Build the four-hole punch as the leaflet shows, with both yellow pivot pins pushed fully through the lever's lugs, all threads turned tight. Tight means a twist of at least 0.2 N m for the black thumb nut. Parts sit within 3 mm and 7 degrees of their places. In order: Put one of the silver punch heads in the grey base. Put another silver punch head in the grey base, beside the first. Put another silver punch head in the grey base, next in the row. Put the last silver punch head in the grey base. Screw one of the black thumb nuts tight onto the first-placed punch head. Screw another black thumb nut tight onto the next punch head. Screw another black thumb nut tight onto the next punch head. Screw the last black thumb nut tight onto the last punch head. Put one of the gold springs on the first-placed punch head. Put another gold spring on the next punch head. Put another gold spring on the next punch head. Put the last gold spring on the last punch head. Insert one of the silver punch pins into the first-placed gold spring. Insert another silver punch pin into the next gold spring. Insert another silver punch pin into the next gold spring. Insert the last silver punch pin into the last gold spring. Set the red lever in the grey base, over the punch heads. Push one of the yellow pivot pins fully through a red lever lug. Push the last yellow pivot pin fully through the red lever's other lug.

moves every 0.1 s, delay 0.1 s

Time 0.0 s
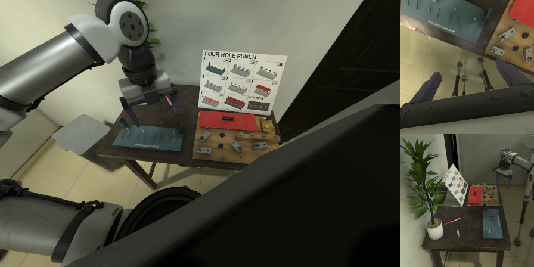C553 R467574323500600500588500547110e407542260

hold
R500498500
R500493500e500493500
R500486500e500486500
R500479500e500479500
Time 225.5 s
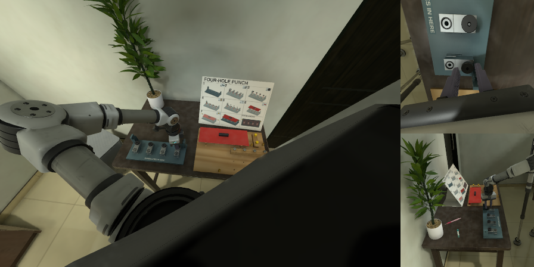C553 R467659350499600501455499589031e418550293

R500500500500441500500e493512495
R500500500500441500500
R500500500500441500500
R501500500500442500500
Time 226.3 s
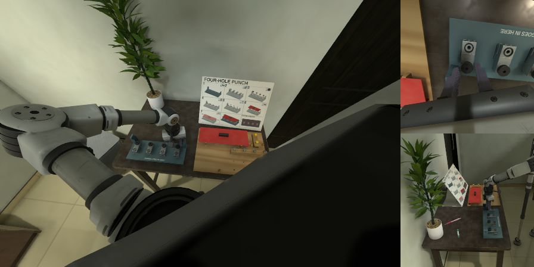C553 R467659350500600500415500448031e417552292

R500500500500441500500
R500500500500441501500
R500500500500442501500
R500501500500443500500
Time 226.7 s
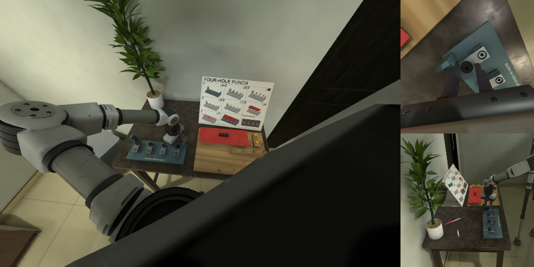C553 R467659351499600501480501402031e418550293

R500506499500448500500
R500512500500455500486
R500511500500471500500
R500506500
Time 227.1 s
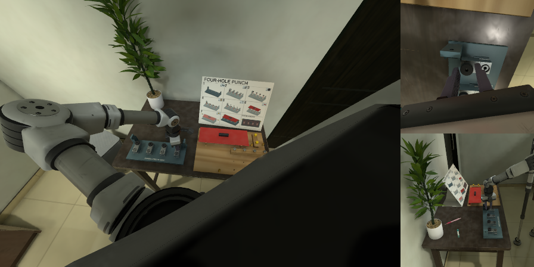C553 R467667350499600501533501405031e418556294

hold
R500500500500500500500
hold
R500499500500501500500
R500499500500513500500
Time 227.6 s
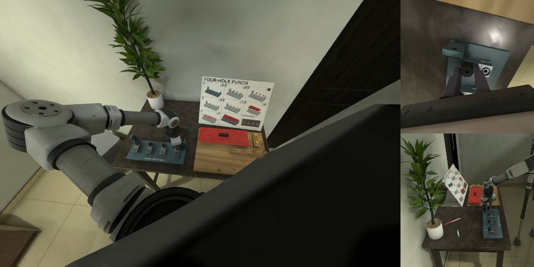C553 R467663350499600501532501405025e418552295

R500499500500529500500
R500500499500546500500
R500500499500557500500
R500500499500562500500
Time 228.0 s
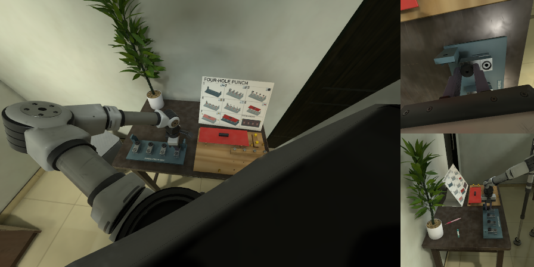C553 R467663351499600501477501403025e418553294

R500500499500563500500
R500500499500564500500
R500499499500564500500
R500499499500564500500
